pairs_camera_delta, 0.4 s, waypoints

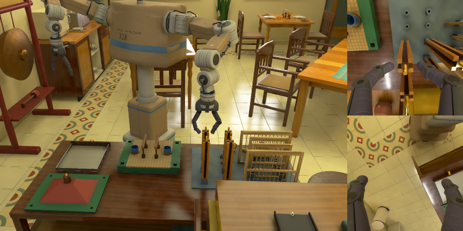R -605 -243 1597, 1 88 47, 84 25 -48, 126, tips 0 -74 146, 0 74 147. L 134 63 1227, 1 88 47, 100 2 -6, 39, tips 0 29 146, 0 -27 147. Base. Camera 854, -1 -88 -47

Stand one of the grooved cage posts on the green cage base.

R: position x=+0 y=+0 z=+0 rotation rx=+0.0 ry=+0.0 rz=-0.1 index index_x=+0 index_y=+0 index_z=+0 | L: position x=+1 y=+61 z=+33 rotation rx=-0.1 ry=-0.1 rz=+0.0 thumb thumb_x=+0 thumb_y=+0 thumb_z=+0 index index_x=+0 index_y=+0 index_z=+0
